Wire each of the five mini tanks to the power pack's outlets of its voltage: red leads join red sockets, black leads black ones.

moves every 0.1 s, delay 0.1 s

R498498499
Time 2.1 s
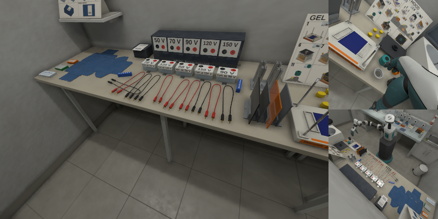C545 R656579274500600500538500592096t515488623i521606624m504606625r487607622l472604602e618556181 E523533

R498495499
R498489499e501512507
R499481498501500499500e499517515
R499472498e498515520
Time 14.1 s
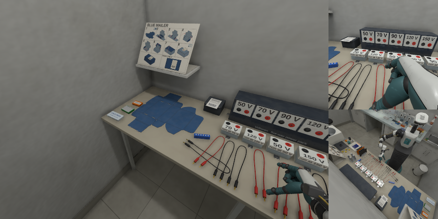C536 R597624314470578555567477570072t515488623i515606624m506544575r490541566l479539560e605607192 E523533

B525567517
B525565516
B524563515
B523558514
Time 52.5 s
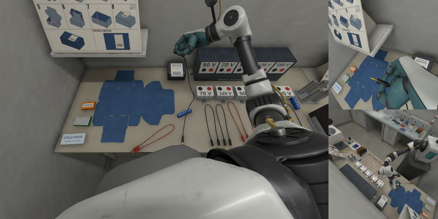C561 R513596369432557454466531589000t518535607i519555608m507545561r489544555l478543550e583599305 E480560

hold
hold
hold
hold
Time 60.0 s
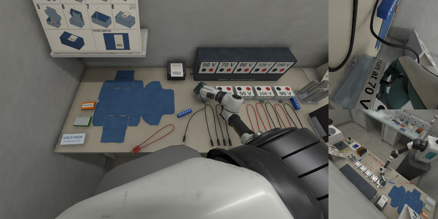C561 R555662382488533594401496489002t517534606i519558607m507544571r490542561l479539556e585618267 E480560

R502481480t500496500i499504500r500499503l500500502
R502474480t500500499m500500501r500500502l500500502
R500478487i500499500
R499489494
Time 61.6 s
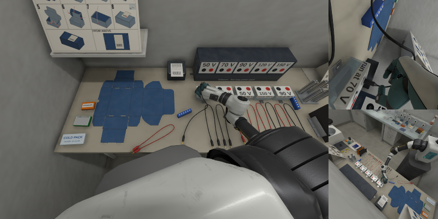C561 R555655374488533594401496488009t518530606i518564608m507544574r491540566l479539560e595612260 E480560

R476467487520479478500t497480511i498518510r499499500
R470467486526476474500t497485510i499513509
R465467484531474472500i500507506
R464469484533473472500t500497502
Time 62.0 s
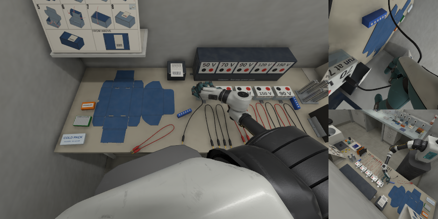C561 R547644370472517595408525469038t515511616i515583617m507544574r490540566l479539560e600606261 E480560

R464471482534472472500
R465473482534473473500t501499501r500501500
R466475481535473475500
R467476481536473476500
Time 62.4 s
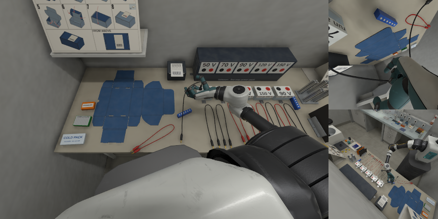C561 R533633363442493581439570462042t515508618i515586620m507544574r490540566l478539560e605601263 E480560

R468478480537472477500
R469479479537472477500
R471482478537473478500
R472482478538473479500
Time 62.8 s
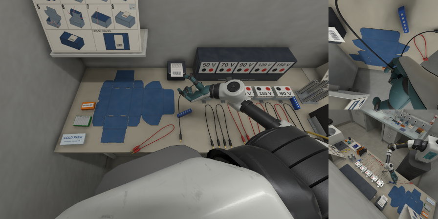C561 R519624353412484544478597492043t515507619i515587620m507544574r490540566l478539560e607597267 E480560

R473484478539473480500
R474485478539474481500
R474487478540474481500
R476488478540474482500
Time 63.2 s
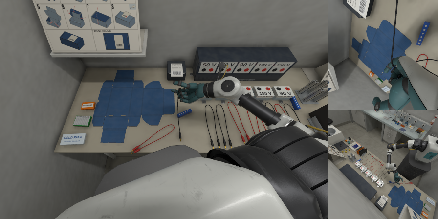C561 R509619344400496506499593538043t515507619i515587620m507544574r490540566l478539560e607597270 E480560

R477490479541474482500
R479491480541475482500i500499500
R479492481541475482500
R480492483541476482500i500497500
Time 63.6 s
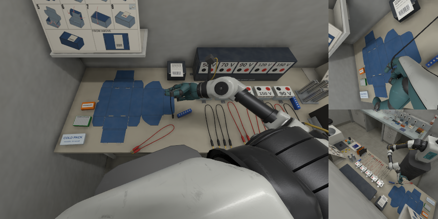C561 R503617336404521481499566575044t515507619i515588619m507544574r490540566l478539560e605598271 E480560

R482493485542476482500
R484493487543477482500
R485493489543478481500i501497501
R486492491542480481500
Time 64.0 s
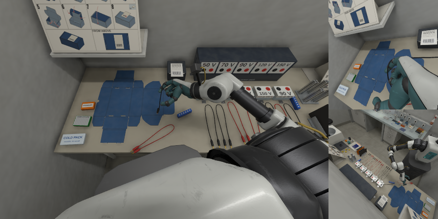C561 R497616330421555474482520596043t515507619i514587619m507544574r490540566l478539560e602602273 E480560

R489493494537484483500
R492494497530488487500
R496497499518493492500i500501500
hold
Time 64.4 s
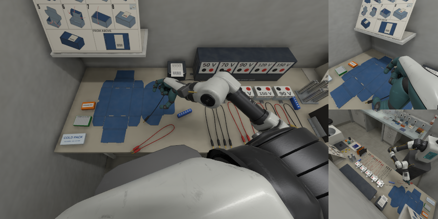C561 R494615329441580494459477589042t515507619i515584620m507544574r490540566l478539560e598606273 E480560

R499499500501499499500i500502500
R498499500
hold
hold
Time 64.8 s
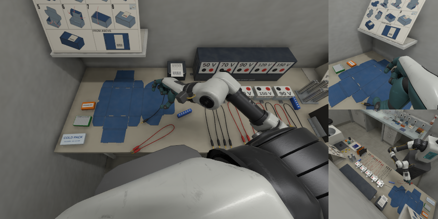C561 R494615329443582495458475587043t515507619i515586620m507544574r490540566l478539560e598606273 E480560

hold
hold
B499503500
B498512500
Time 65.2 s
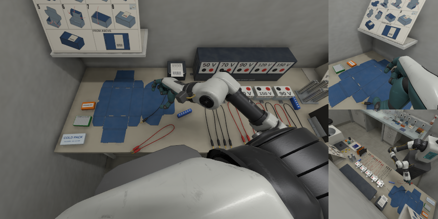C561 R494615329442582495458475587043t515507619i515586620m507544574r490540566l478539560e598606273 E480560

B496524500
B493537500
B491546499
B490552499
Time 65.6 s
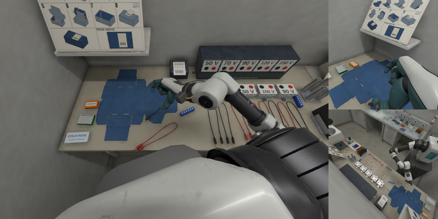C561 R493615328442581495458476587043t515507619i515586620m507544574r490540566l478539560e592608270 E480560

B490554499
B491551500
B492545500
B494536500
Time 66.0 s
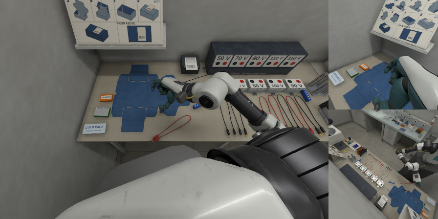C561 R494614329443582495458475587043t515507619i515586620m507544574r490540566l478539560e599607274 E480560

B495524499
B498511499
hold
hold
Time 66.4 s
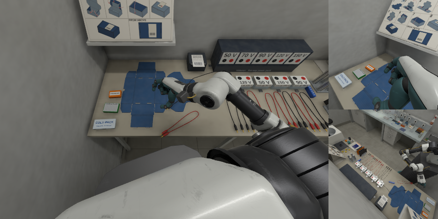C561 R495615329443582495458475587043t515507619i515586620m507544574r490540566l478539560e601605274 E480560

hold
hold
hold
hold
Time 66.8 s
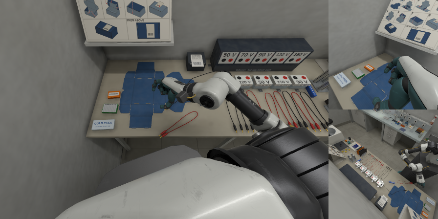C561 R494615329442582495458475587043t515507619i515586620m507544574r490540566l478539560e597606273 E480560

hold
hold
hold
hold
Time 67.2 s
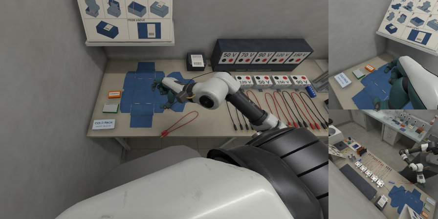C561 R494615329442582495458475587043t515507619i515586620m507544574r490540566l478539560e598606273 E480560

hold
R498500500
R498505500e503503501
R498513500e504510501
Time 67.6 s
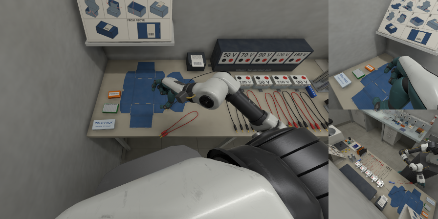C561 R494615329442582495458475587043t515507619i515586620m507544574r490540566l478539560e598607273 E480560

R499521500e504518502
R499527500e504522501
R499530500e503524499
R498528500e503523500
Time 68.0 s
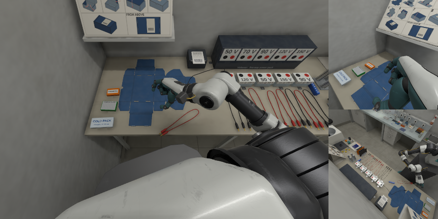C561 R495616328442582495458475587043t515507619i515586620m507544574r490540566l478539560e598608271 E480560

R498523500e504520503
R498521500e505517505
R499523500e506517504
R499523500e506517505
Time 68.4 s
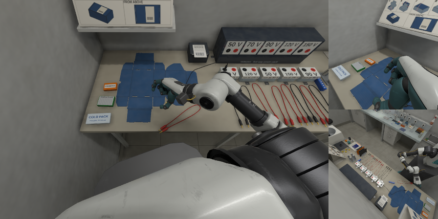C562 R495616326442582495458475587043t515507619i515586620m507544574r490540566l478539560e600606270 E480560

R499522500e506516506
R498521500e506516507
R498522500e507515507
R499520500e509512510
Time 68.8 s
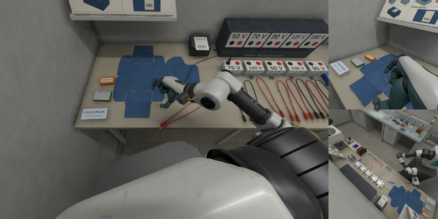C563 R496616324442582495458475587043t515507619i515586620m507544574r490540566l478539560e602603270 E480560

R499513500e510506512
hold
hold
hold
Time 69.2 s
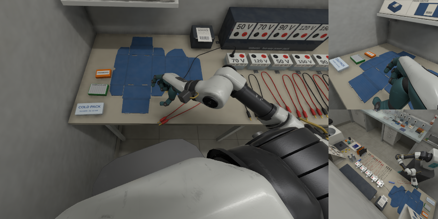C564 R497612321442582495458475587043t515507619i515586620m507544574r490540566l478539560e605598271 E480560

hold
hold
hold
R506510494499499494500
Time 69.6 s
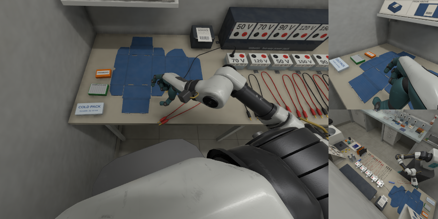C564 R497613321442582495458475587043t515507619i515586620m507544574r490540566l478539560e605598271 E480560

R513521487498497489500
R521536482495498485500
R523544481491500486500
R519546486487505491500
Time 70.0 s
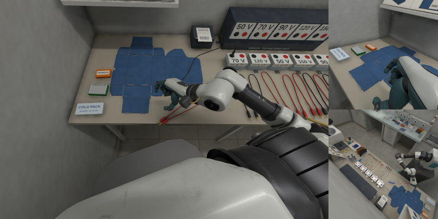C564 R503622317454588491453485587043t515507619i515586620m507544574r490540566l478539560e609594268 E480560

R511540491487507497500
R504526496491507500500
R501511498496503500500
R499501500
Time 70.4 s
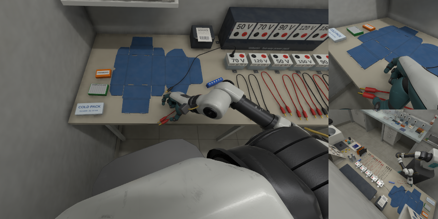C564 R508636313457588482459499591043t515507619i515586620m507544574r490540566l478539560e608598261 E480560

hold
hold
R492502495503497501500
R485506491505494503500
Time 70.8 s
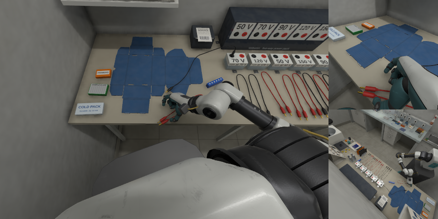C564 R508636313457588481459500591043t515507619i515586620m507544574r490540566l478539560e607598261 E480560

R484511489505494503500
R488512492503496502500
R494512496
R497510499501499500500
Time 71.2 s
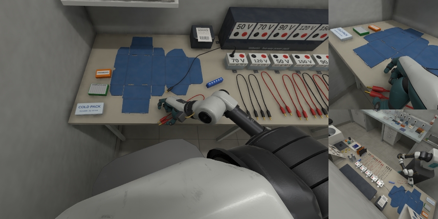C564 R503640310455588483453493588043t515507619i515586620m507544574r490540566l478539560e600608251 E480560

R498506504
R496501508
R494499514
R493499518
